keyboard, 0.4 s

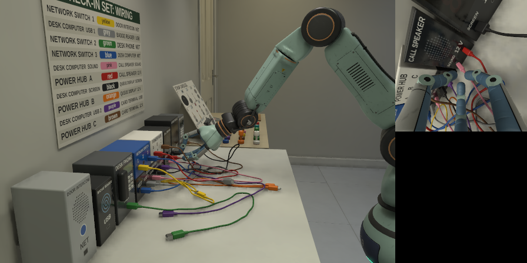R -48 324 1075, -80 58 14, 57 82 -11, 17, tips 0 -17 146, 14 8 146, -14 8 146. Base. Camera 381, 0 22 98, 100 1 0

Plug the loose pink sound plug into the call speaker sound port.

> a20 f20 w4 l1 x3 thumb 0 0 -1 index 1 0 0
